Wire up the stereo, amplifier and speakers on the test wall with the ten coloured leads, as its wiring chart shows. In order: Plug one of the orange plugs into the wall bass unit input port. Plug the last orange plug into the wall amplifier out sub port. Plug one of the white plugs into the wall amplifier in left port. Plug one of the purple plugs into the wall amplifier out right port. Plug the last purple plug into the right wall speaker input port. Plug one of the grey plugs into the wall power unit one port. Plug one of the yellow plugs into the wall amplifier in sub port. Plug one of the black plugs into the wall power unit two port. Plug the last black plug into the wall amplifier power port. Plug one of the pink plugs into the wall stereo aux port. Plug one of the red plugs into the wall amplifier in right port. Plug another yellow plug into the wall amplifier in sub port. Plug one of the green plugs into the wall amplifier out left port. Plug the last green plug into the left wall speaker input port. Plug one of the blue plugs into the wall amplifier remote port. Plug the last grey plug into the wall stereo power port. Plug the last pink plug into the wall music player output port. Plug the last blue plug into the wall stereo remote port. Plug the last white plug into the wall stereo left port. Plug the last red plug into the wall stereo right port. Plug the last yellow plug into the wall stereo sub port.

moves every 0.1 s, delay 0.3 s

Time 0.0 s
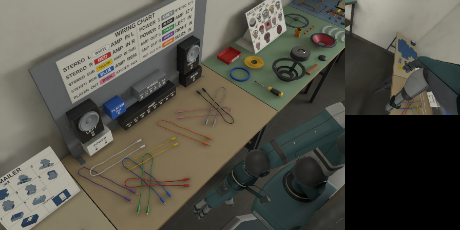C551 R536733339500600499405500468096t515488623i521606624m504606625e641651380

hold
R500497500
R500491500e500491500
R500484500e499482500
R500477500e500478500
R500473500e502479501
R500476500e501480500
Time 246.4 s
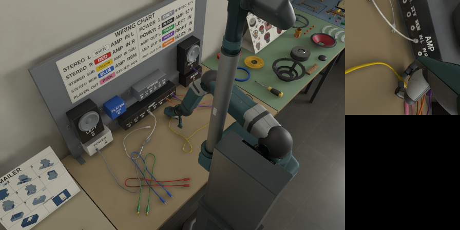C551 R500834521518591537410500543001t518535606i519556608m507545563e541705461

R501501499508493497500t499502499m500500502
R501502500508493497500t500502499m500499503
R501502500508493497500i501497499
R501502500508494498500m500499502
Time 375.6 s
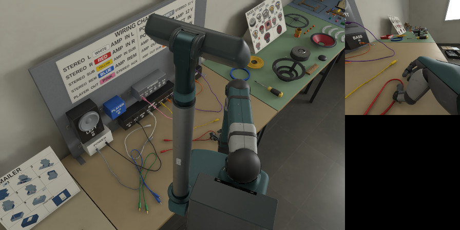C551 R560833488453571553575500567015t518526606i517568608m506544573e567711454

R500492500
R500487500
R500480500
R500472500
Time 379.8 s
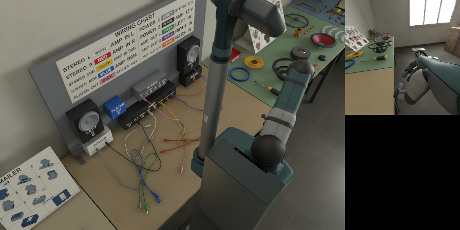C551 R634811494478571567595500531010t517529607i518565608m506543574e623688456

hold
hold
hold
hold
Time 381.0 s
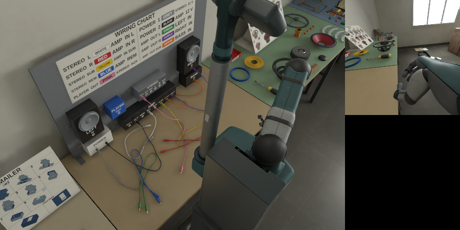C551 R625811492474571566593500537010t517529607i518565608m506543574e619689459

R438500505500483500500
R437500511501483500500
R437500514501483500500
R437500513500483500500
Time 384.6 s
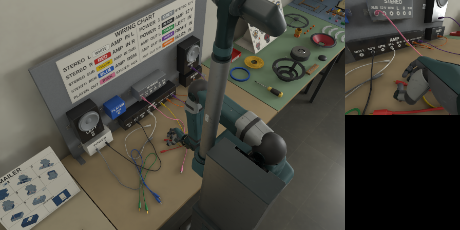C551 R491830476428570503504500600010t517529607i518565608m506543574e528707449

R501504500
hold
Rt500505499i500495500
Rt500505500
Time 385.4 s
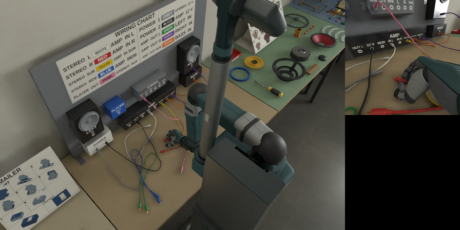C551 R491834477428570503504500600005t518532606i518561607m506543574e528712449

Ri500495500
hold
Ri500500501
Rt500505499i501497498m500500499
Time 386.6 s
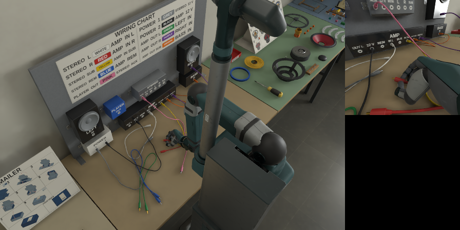C551 R491834477428570503504500600000t518534606i519555608m506543569e528712449

R500484500m500500497
R500483500m500500497
R500485499m500501498
R499488499
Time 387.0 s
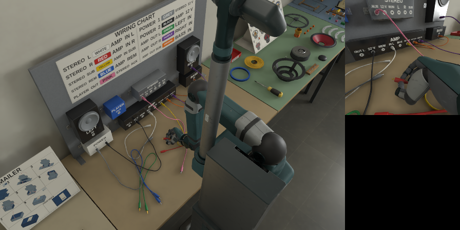C551 R491829477428570503504500600000t517534607i519555608m506544566e528708449

R499491500
R500495500
hold
hold
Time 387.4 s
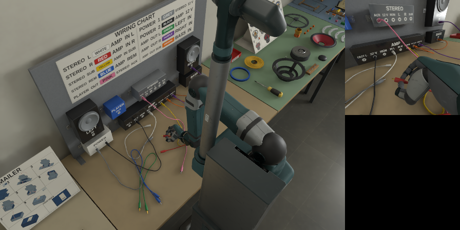C551 R491823477428570503504500600001t517534607i519555608m506544563e528701448

R508494494497502501500
R518488488495504502500
R526484483494506502500
R530482480493507502500m500501499
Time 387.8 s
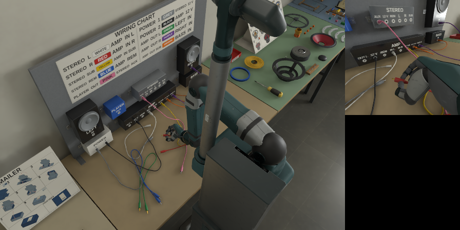C551 R491822477428570503504501600001t517534607i519555608m506544563e528700448

R532481482490509502500t501507496i502491495
R530481489487512503500t501508496
R513489511483516504500t501509495i502489494
R495497532480518504500t501510494i502488493
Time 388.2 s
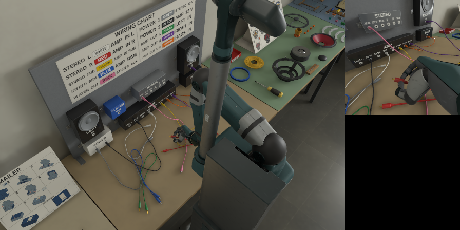C551 R503815469427568503514511598001t517534607i519555608m506545563e531692449

R487501543480519503500t501512493i501487492
R486501546480519503500
R487501546481520503500
R485501547482520502500
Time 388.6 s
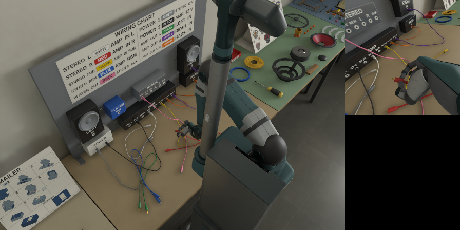C551 R506811476423564504535537586001t517534607i520554609m506545562e537682449

R482505546484517501500
R480510544488514500500
R479515537493508500500
R478518530
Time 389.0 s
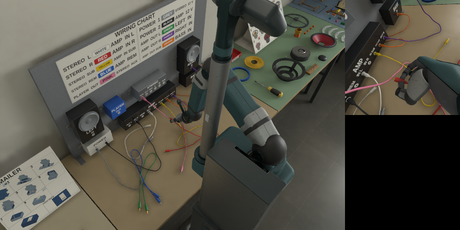C551 R498812496422562509555560558001t517534607i520554609m506545562e540679449

R479517524500499500500
R482514521
R485509518
R487505514500499500500
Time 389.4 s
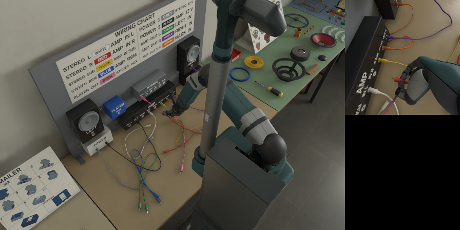C551 R488819511423563511560565547001t517534607i520554609m506545562e538690453

R490503510
R494502507
R497501504
R499501502
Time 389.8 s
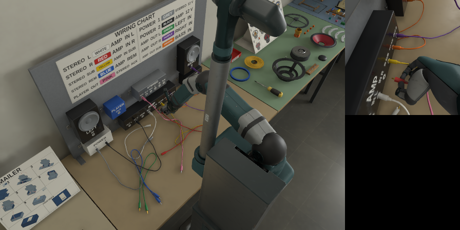C551 R482822519423563510559565547001t517534607i520554609m506545562e536700454

hold
Rt502511494i502488493
Rt502510495i502489494
Rt501506497i501492496
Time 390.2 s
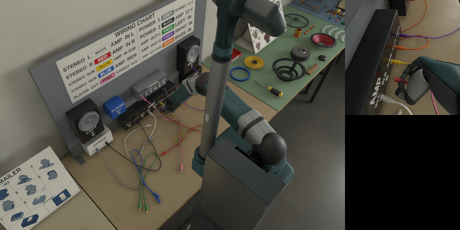C551 R480823520423563510559565547001t517534607i520554609m506545562e535703454

Ri502493496
hold
R498500500501499500500
R496501501502499501500i501492496
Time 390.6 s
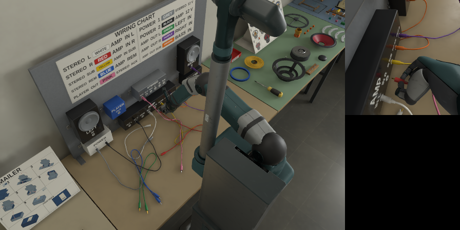C551 R480823520423563510559565548001t517534607i519554609m506545562e535703454

R494501502t501508496i500491495
R494500503t501509495i501490494
R496500503t502510494i502489493
R497500503t502509495i502490494
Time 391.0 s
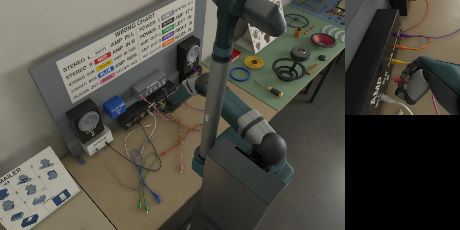C551 R480823521422562510558565549001t517534607i520554609m506545562e535703454

R496499504t502510494i500489493
R496499504t501512494i501488493
R497498504t502513493i502487491
Ri503487492
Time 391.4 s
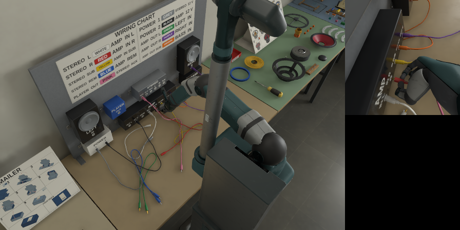C551 R478823522422562510558565549001t517534607i520554609m506545562e535705454

hold
hold
Rt502515492i503485490m500500501
R497498501t503521487i505480485
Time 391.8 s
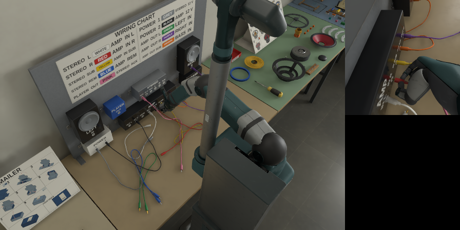C551 R478823523422562510559565549001t517534607i519554609m506545562e535705454

R496497503t504522486i505479484
R494496504
R494497506
R494498507
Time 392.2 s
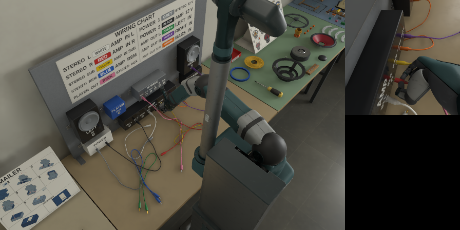C551 R478823523422562510559565549001t517534607i519554609m506545563e535705454

R493498507
R492499507
R491499507
R490499506
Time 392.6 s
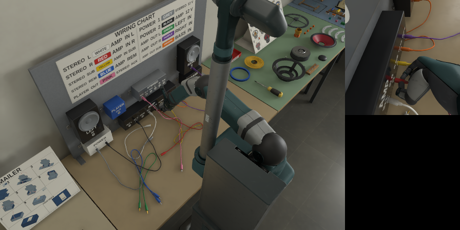C551 R477823524423562510559565548001t516534607i519555609m506545563e535706454

R489498506
R489497507
hold
R489498507501498500500
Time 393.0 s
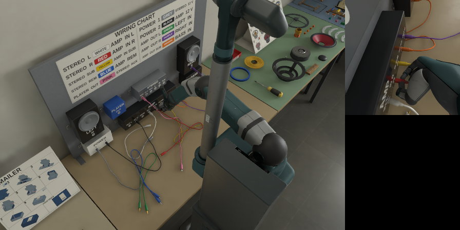C551 R477823524422562511559565548001t515534607i519555609m506545563e535707454

hold
hold
R493499503
R497500500
R497500501
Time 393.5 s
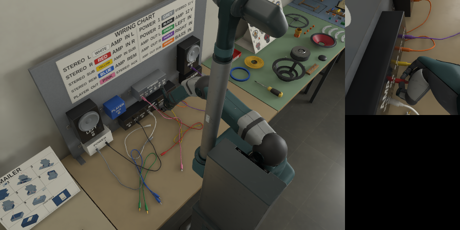C551 R477822524422562511559565548001t515535607i518555609m506545563e535707454

R496500503
R494501503
R492501503
R491500502
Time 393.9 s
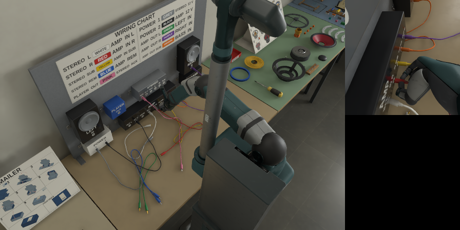C551 R477823524422562511559565549001t516534607i519554609m506545563e535706454

R490498503
R490497504
R491496505
R492497507
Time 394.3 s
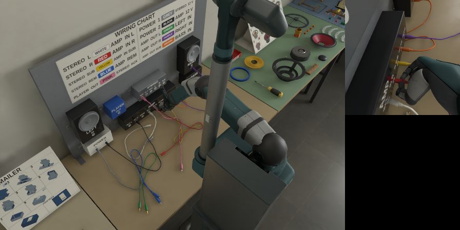C551 R477823524422562511559565548001t516534607i519555609m506545563e535707454

hold
R492499507
R491500507
R489500506
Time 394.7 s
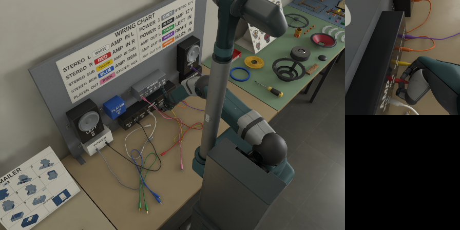C551 R477822524423562511559565548001t516534607i518555609m506545563e535706454

R488500505
R489499505
R489498506
hold
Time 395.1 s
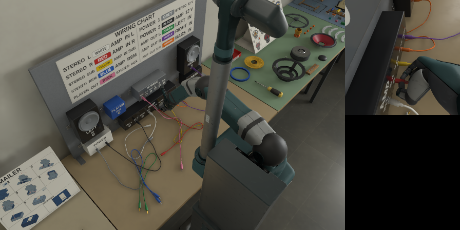C551 R477823524422562511559565548001t515534607i518555610m506545563e535707454

hold
R494499503
R496499500
R495500500
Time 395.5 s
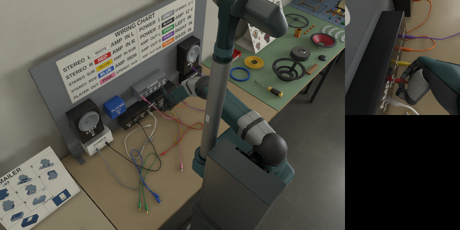C551 R477823524422562511559565548001t515534607i518555610m506545563e535707454

R493501500
R492499501
R491496502
R492495505
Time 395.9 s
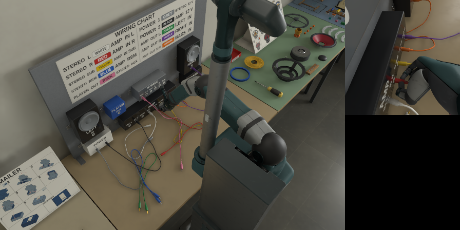C551 R477823524422562511559565548001t516534607i519554609m506545563e535706454

R493495507
R493497508
R493499508
R491500507
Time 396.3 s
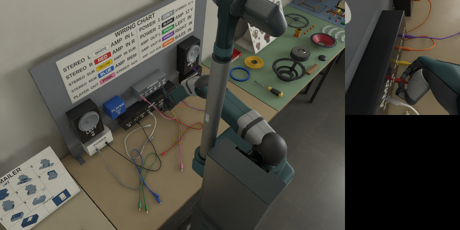C551 R477822524423562510559565548000t516535607i518555609m506545563e535706454

R489501505t505522486i506478483
R488499504
R487498504
R487496505
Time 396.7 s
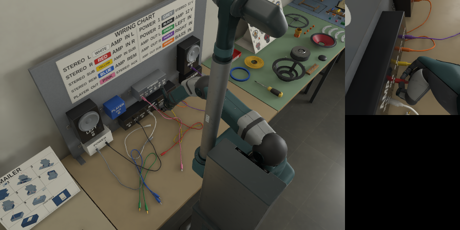C551 R477823524422562511559565548000t515535607i518555610m506545563e535707454

R489495506
R490496507
R490497507
R490498506
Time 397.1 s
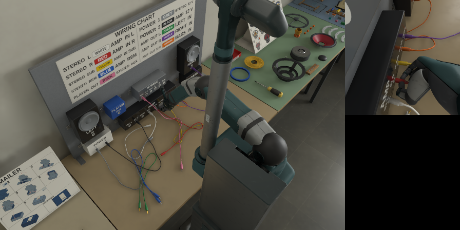C551 R477822524422562511559565548000t516535607i518555610m506545563e535707454

hold
hold
R493498503
R496499500
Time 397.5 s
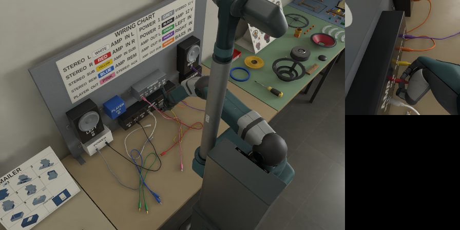C551 R477822524422562511559565547000t515535607i518555610m506545563e535707454

R495497500
R493495501
R494496503
R494497506
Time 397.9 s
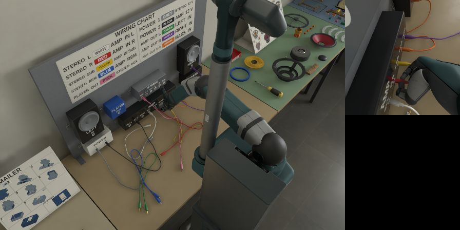C551 R477822524422562511559565548001t516534607i518554610m506545563e535706454

R494499506
R492500506
R490501505
R488500503
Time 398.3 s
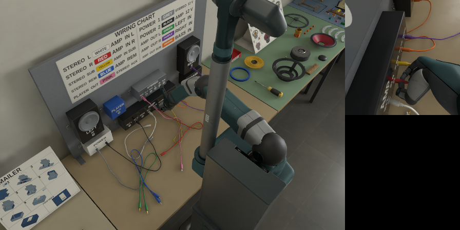C551 R477822524423562511559565548001t516534607i518554610m506545563e535706454

R487498503
R487495504
R489494506
R491494508
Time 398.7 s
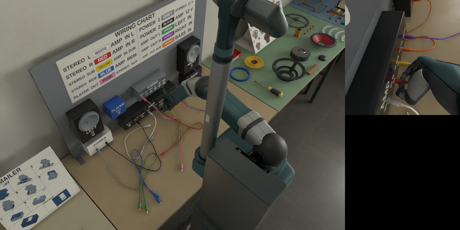C551 R477823524422562511559565548001t516534607i518554610m506545563e535707454

R491496509
R491498509
R489498507
R488497505
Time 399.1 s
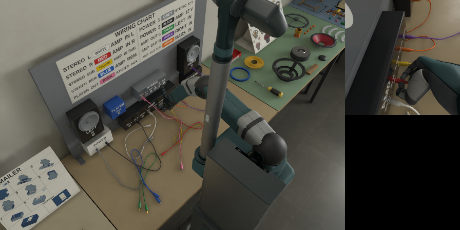C551 R477822524423562511559565547001t516534607i518554610m506545563e535707454

R487497505
hold
hold
R494498502t505521487i505480484m500500499
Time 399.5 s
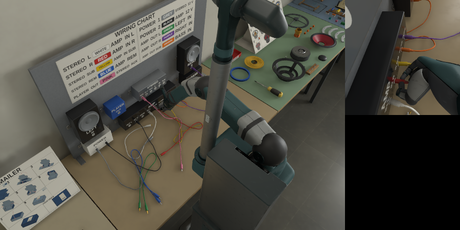C551 R477822525422562511559565547001t515534607i518554610m506545563e535707454

R499499499t504519489i504481486
R500500498t504518489i504482487
Rt504517490i504483488
Rt503517490i504484488
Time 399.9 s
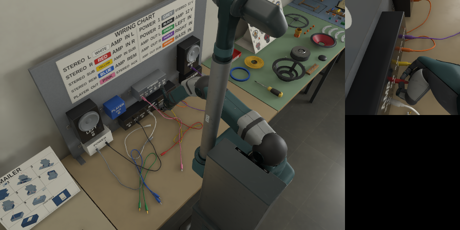C551 R477822525422562511559565547001t516534607i518554610m506545563e535707454

R498499499i504485489m500500501
Rt502512493i502491492m500499503
Rt501503497i500502496m500499504
Rt501497499i499510498m500499507
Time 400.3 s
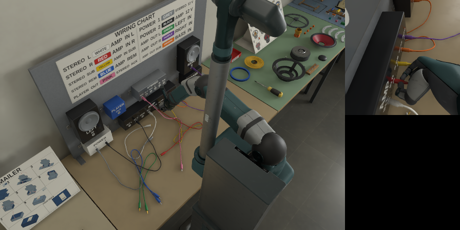C551 R477823524422562511559565549001t517533608i519553610m506545562e535706454

Rt500495499i497511498m500500506
Rt500494500i498511500m500500506
Rt500497500i498509500m500500502
Ri498507500m500500502
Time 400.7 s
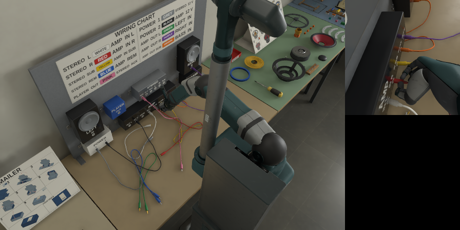C551 R478822524422562511559565549002t518533607i519556607m506544567e535706454

Rt500501499m500500502
R504498498500500500500t500501500i499504501m500500503
R509496495i499503501
R514494493500501500500i499502501m500500501
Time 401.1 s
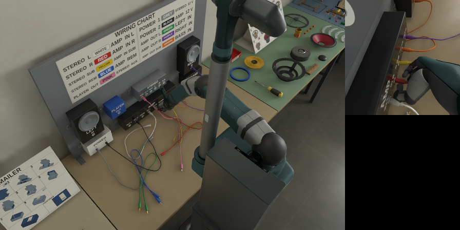C551 R477822524422562510558565549012t517528607i517566607m506544572e535706454

R517492491500502500500i499500500
R518490491
R518490493500501500500i500499500
R516491494500502500500i500497500
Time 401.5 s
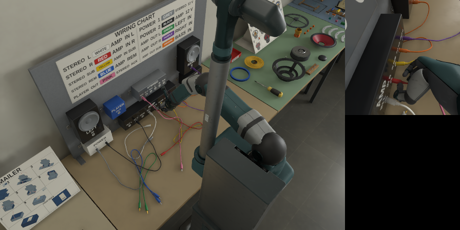C551 R480821523422562511559564549012t518529607i517569608m506544575e536702454

R513493495
R507496497
hold
Ri500499500
